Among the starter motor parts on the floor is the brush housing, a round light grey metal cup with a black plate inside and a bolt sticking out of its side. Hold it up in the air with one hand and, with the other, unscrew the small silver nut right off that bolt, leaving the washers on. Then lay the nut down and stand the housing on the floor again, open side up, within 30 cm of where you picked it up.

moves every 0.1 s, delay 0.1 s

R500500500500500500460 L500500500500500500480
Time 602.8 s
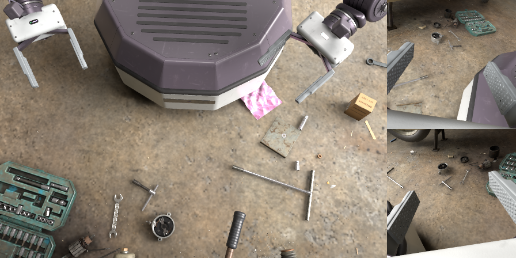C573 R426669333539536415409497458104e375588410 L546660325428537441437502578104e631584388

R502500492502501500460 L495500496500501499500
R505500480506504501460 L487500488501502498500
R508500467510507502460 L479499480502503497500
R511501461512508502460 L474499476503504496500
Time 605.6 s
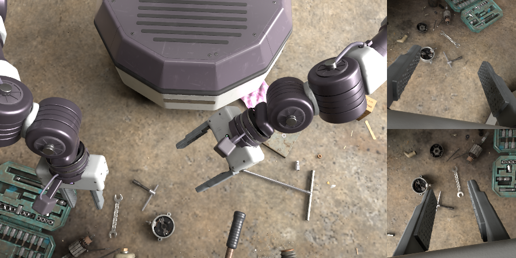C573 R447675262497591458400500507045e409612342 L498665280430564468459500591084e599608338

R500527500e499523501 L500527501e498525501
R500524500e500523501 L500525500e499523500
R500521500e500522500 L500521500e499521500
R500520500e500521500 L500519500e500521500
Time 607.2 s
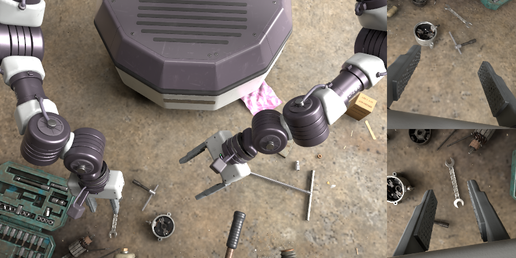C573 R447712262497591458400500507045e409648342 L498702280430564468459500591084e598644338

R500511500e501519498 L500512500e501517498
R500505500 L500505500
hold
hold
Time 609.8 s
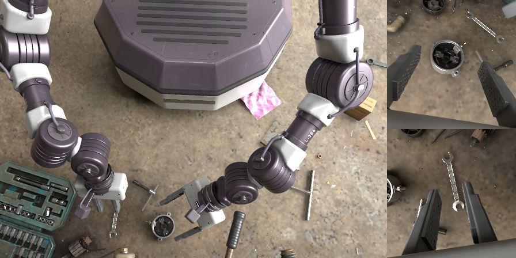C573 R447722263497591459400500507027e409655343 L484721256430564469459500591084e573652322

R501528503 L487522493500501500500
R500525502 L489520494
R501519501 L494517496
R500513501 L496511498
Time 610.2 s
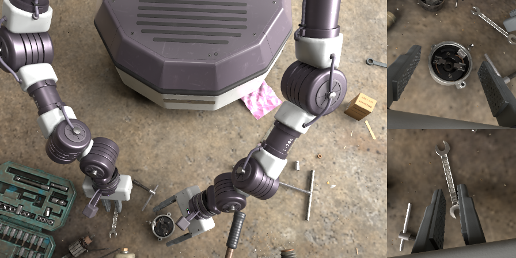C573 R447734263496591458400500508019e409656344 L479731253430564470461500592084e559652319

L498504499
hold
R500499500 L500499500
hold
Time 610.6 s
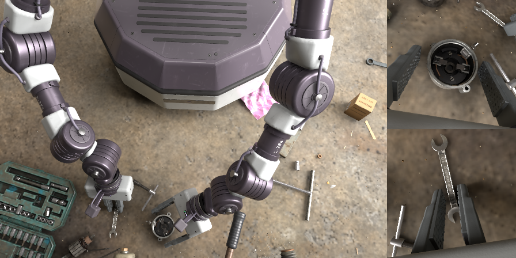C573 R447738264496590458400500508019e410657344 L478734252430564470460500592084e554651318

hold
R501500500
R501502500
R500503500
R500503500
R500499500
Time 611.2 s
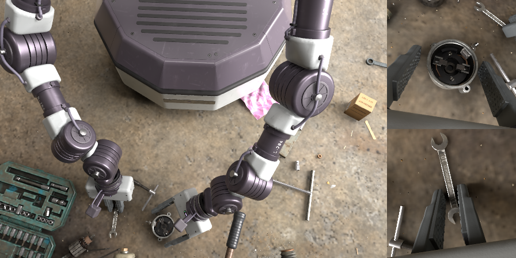C573 R447739263496590458400500508018e410657344 L478734252430564469460500592084e554651318

hold
hold
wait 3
R500500500500500500482 L500499500500500500460
L500499500500500500460
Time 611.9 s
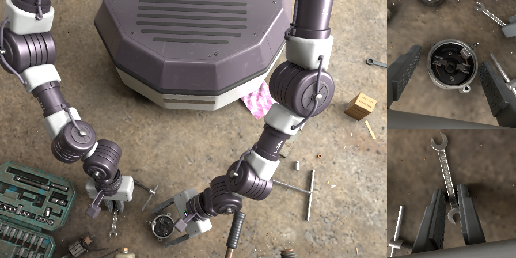C573 R447739263496590458400500508018e410657344 L478734252430564469460500592084e554651318

L500499500500500500460
L500499501500500500460
L500498501500500500460
L500499501500500500460
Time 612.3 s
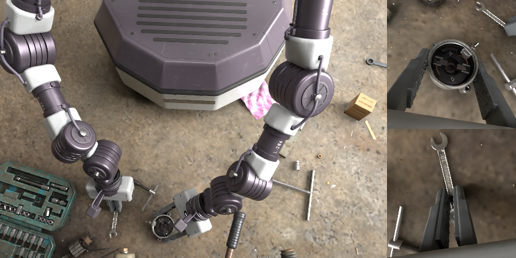C573 R447739263496591458400500508008e410657344 L478734252430564470460500592059e554651318

L500499500500500500490
L500499500500500500490
L500499500500500500490
hold
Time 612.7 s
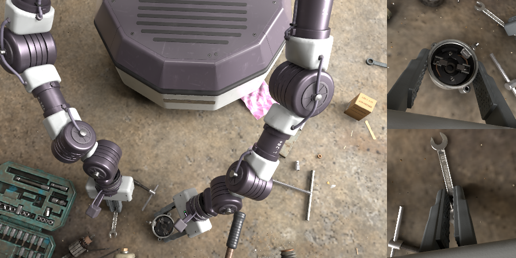C573 R447739263496591458400500508008e410657344 L478734252430565470460500592059e554651318

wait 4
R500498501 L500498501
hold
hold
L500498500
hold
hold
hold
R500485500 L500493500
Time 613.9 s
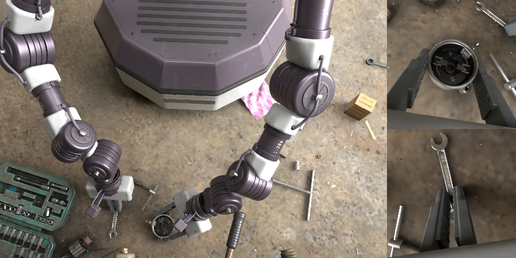C573 R447739264496591458400500508008e410657344 L478734252430565470460500592059e555651318

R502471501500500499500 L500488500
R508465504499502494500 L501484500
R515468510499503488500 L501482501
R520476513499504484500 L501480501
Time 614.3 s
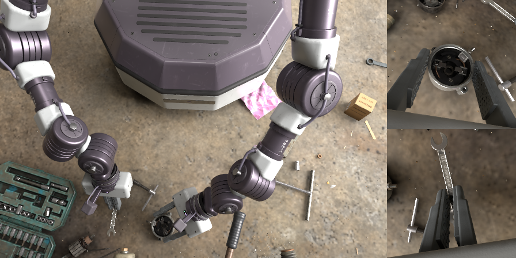C573 R449728265501590457401505510008e408656346 L478729252430565470460500592060e558651318

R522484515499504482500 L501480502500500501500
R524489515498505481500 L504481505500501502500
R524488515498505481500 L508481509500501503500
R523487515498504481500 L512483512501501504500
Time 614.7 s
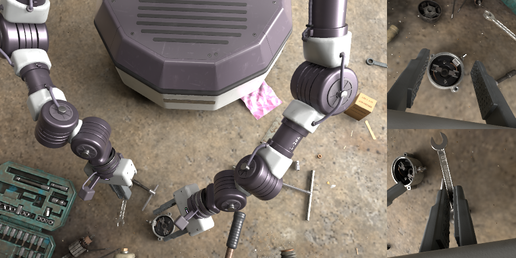C573 R459721271520587454406531516008e405659353 L479721254429564470461500592060e565651319

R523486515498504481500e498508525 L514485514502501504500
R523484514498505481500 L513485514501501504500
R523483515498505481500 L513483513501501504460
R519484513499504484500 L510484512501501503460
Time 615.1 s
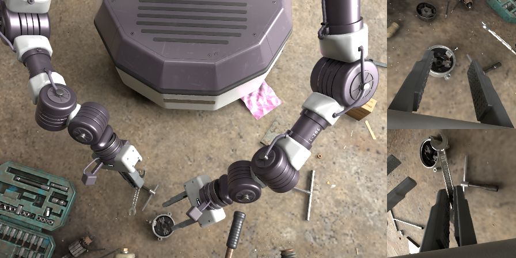C573 R468716277540577451419555521008e404662363 L485715259425560471462496592049e576651323

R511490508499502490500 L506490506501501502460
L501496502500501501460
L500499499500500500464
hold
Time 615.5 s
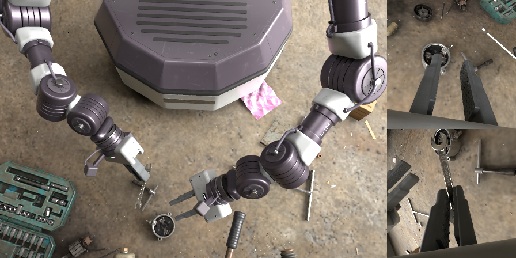C573 R472712280547571448427565522008e403663369 L487712261424559473463494593022e582650324

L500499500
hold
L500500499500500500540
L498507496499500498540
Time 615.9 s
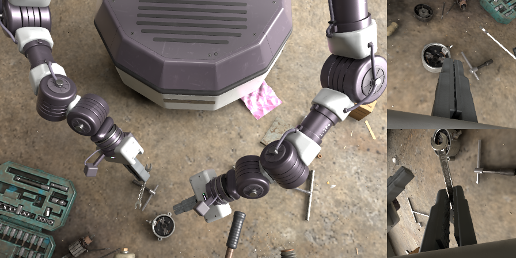C573 R472712280547571448427565522008e403663369 L487712261424559473462494593000e582650324

L496514492499499497540
L495519490499499496540
L495520490499499496540
L495518490498498496540
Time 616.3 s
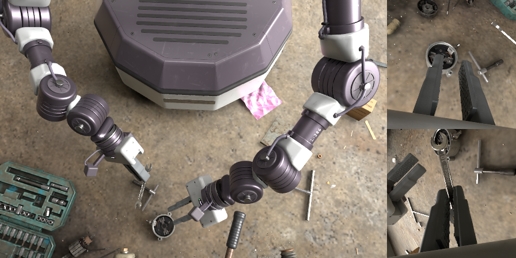C573 R472712280547571448427564522008e403663369 L485718258427562472462497592028e577651322

L496515491498498497540
L498509495499499498540
L500503498500500499532
hold
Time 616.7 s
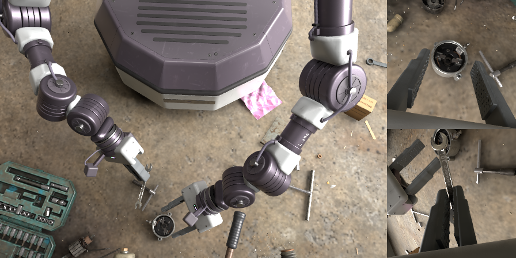C573 R472712280547571448427565522008e403663369 L484724255430564469460500592063e570651321

hold
hold
hold
L494507498
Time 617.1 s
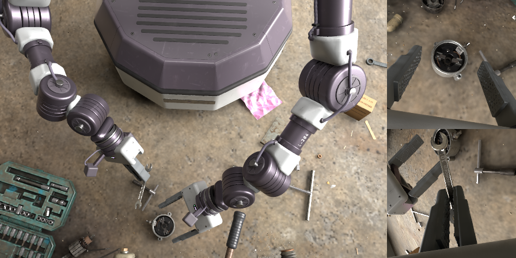C573 R472712280547571448427565522008e403663369 L484724255430564470460500592082e570651321

L489514495
L487518495500501500500
L491518496
L493515497
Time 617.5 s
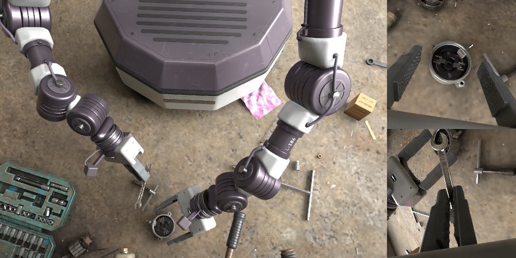C573 R472712280547571449427564522008e403663369 L480730253429564470461500592082e562651319

L496511498
L498505499
hold
L500499500
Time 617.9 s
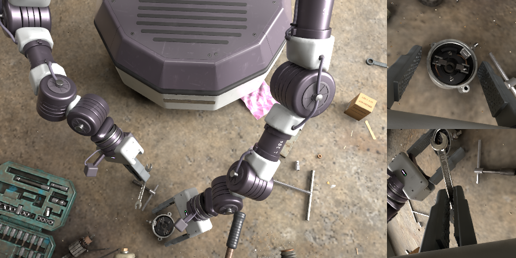C573 R472712280547571448427565522008e403663369 L478734252429564470461500592082e555651318

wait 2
L500499500500500500460
L500499500500500500460
L500499501500500500460
L500499501499500500460
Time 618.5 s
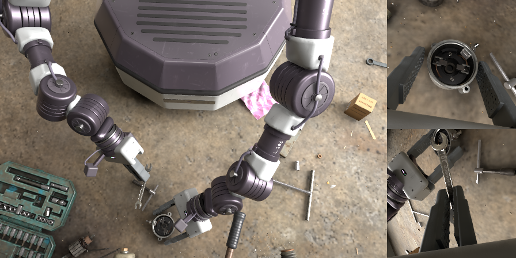C573 R472712280547571448427565522008e403663369 L478734252430564470461500592069e554651318

L500499500499500500460
L500499500500500500490
L500499500500500500490
L500499500500500500490
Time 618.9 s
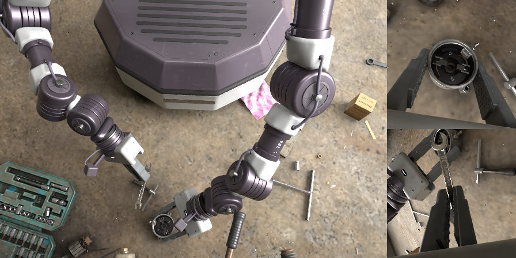C573 R472712280547571448427565522008e403663369 L478734252430564470461500592059e555651318

hold
hold
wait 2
R505494503499501496500 L500490500
R510488507499502492500 L501480501
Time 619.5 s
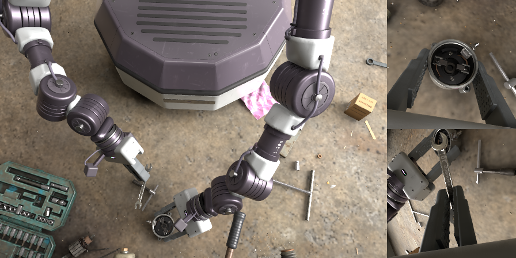C573 R472712280548571448427565522008e403663369 L478734252430565470461500592059e555651318

R515482510499503487500 L502470501
R517479511499504484500 L504466504500500502500
R520477514498504482500 L511466512501501504500
R521475514498505482500 L519470521502501506500
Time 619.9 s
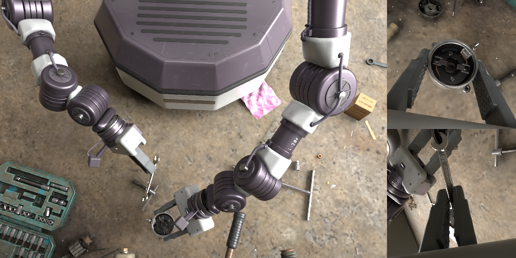C573 R478705284558560445442578524008e403664375 L479722254429564470461500592059e565650318

R521474515498505481500 L522470522502501507500e541503518
R521474515498505481500 L521468522502502507500
R521474515498504481500 L518465519501502507500
R521475513498504482500 L516465516501501506500
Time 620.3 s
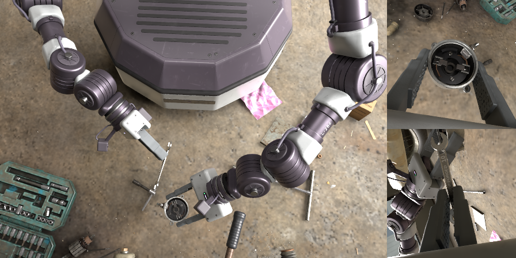C573 R487695291568542440467591526008e407667387 L488709263424558473462494592059e582651325

R520478509498504483500 L513467514501501505500
R520483504499504486500 L510471511501501504500
R517491496499502492500 L507479508
R513497491 L505484506501500502500
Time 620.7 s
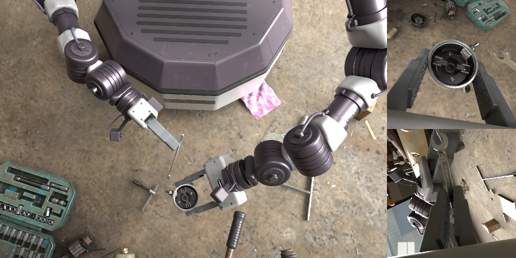C573 R495687293572526435489596525008e413669395 L493697268420554474464490593059e593648329

R507500492e503502489 L503491503
hold
hold
hold
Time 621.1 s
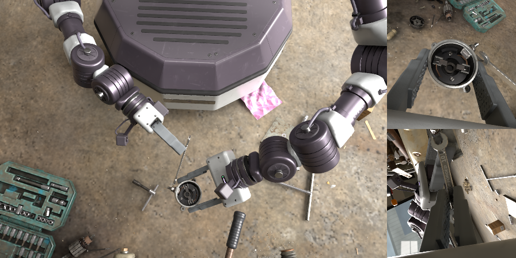C573 R498687291572525435489596525008e416671392 L494694269419553475464489593059e596646330

R499500497
R498500494
R498500494
R499499498
hold
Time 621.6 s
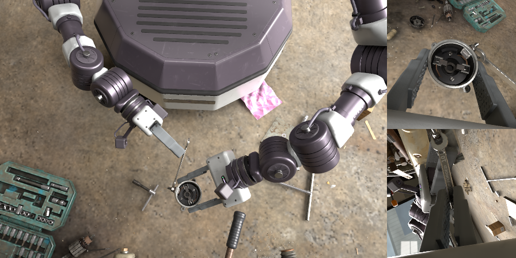C573 R497687289572525435489596525008e416671391 L494694269419553475464489593059e596646330

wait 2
R500499500
R499499498
R499499497
R499499497
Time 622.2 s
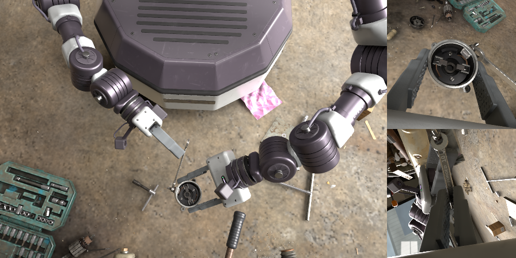C573 R497687288572525435489596525008e416671390 L494694269419553475464489593059e596646330

R499499497
R499499497
R499499497
R499499497
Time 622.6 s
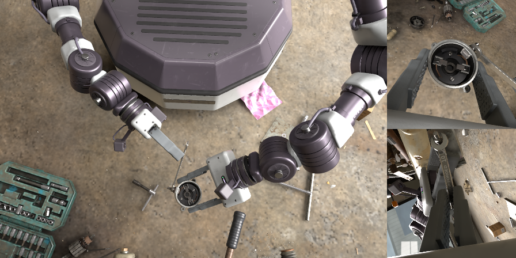C573 R497687287572525435489596525008e415671389 L494694269419553475464489593059e596646330

R499499497
R499499497
hold
R499499498500500500500
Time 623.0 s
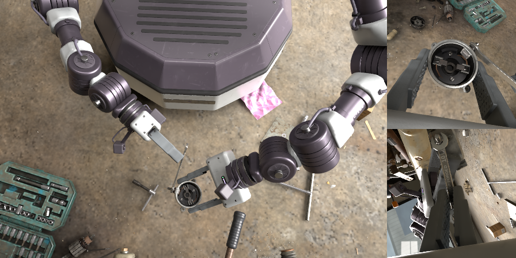C573 R497687286572525435489596525008e415671388 L494694269419553474463489592059e596646330

hold
R500499500 L500499500500500500500
hold
hold
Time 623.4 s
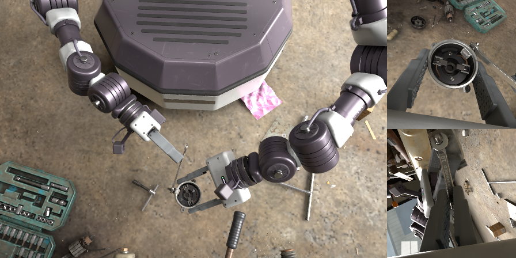C573 R496687286572525435489596525008e415671387 L494694269419553474463489592059e596647330

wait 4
R500500501498500500500
R500502501496499501500
R501502501496499501500
R501501501497499501500
